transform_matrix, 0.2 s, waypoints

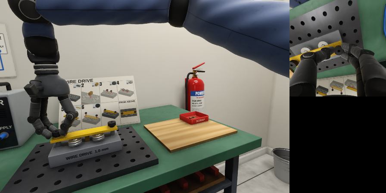R 752 -490 97, 1 0 -100, 99 12 1, 17, tips 0 -20 176, 15 19 177, -15 20 177. Base. Camera 408 -115 266, 14 -97 -18, -99 -13 -6
matrix: -0.119 0.993 0.005 0.752 0.993 0.119 0.002 -0.490 0.002 0.006 -1.000 0.097; gripper: 0.017; thumb: 0.000 -0.020 0.176; index: 0.015 0.019 0.177; middle: -0.015 0.020 0.177
base: 0.000 0.000 0.000

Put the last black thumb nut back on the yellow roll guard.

matrix: 0.275 0.961 0.005 0.752 0.961 -0.275 0.001 -0.489 0.002 0.005 -1.000 0.097; gripper: 0.002; thumb: 0.000 -0.011 0.172; index: 0.015 0.012 0.175; middle: -0.015 0.013 0.174
